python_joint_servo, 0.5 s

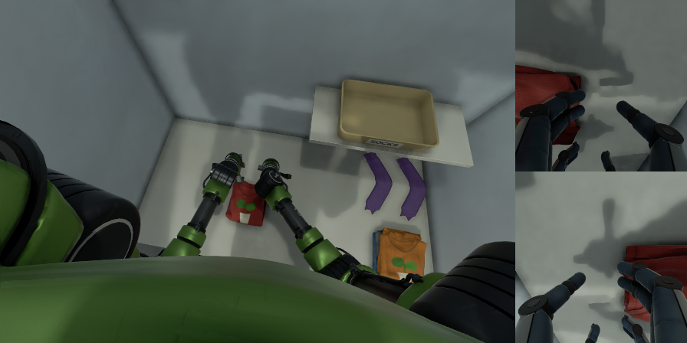R joints -43 -2 84 -44 -46 -112, 462 42 63, 21 10 -97, -98 4 -21, 43, tips 0 -30 145, 12 30 146, -12 30 146. L joints -10 -16 97 -15 -30 -152, 460 159 63, 21 -11 -97, 97 11 20, 42, tips 0 30 145, 12 -30 147, -12 -29 146. Torso joints 765. Base. Camera 90 12 967, 39 7 -92, 19 -98 0
right.servo_j([-0.744, -0.030, 1.459, -0.768, -0.805, -1.956])
right.gripper.move(0.043)
right.move_thumb(0.000, -0.030, 0.145)
right.move_index(0.012, 0.030, 0.146)
right.move_middle(-0.012, 0.030, 0.146)
left.servo_j([-0.176, -0.276, 1.693, -0.255, -0.529, -2.661])
left.gripper.move(0.042)
left.move_thumb(0.000, 0.030, 0.145)
left.move_index(0.012, -0.030, 0.147)
left.move_middle(-0.012, -0.029, 0.146)
torso.move(0.765)
base.move(0.000, 0.000, 0.000)

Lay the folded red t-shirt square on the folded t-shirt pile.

right.servo_j([-0.751, -0.024, 1.510, -0.544, -0.977, -2.132])
right.gripper.move(0.036)
right.move_thumb(0.000, -0.027, 0.145)
right.move_index(0.012, 0.026, 0.147)
right.move_middle(-0.012, 0.026, 0.147)
left.servo_j([-0.192, -0.273, 1.745, -0.176, -0.777, -2.726])
left.gripper.move(0.035)
left.move_thumb(0.000, 0.027, 0.146)
left.move_index(0.012, -0.026, 0.147)
left.move_middle(-0.012, -0.026, 0.147)
